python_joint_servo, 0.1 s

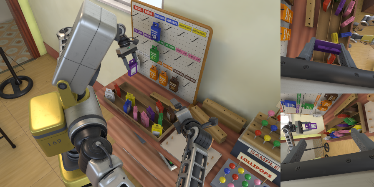R joints 72 73 -65 122 -56 46 -151, 405 -126 355, 23 85 -47, 26 -52 -81, 110. L joints 107 89 -101 111 111 -78 -49, 380 351 272, 16 -39 -91, -93 -36 0, 54. Torso joints 477. Base. Camera 62 -569 1002, 26 66 -70, 92 -38 -1
right.servo_j([1.258, 1.271, -1.133, 2.131, -0.982, 0.796, -2.641])
right.gripper.move(0.110)
left.servo_j([1.872, 1.558, -1.771, 1.931, 1.932, -1.364, -0.847])
left.gripper.move(0.054)
torso.move(0.477)
base.move(0.000, 0.000, 0.000)

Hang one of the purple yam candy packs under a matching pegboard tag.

right.servo_j([1.259, 1.271, -1.133, 2.131, -0.983, 0.796, -2.639])
left.servo_j([1.896, 1.643, -1.696, 1.923, 1.840, -1.387, -0.531])
left.gripper.move(0.051)
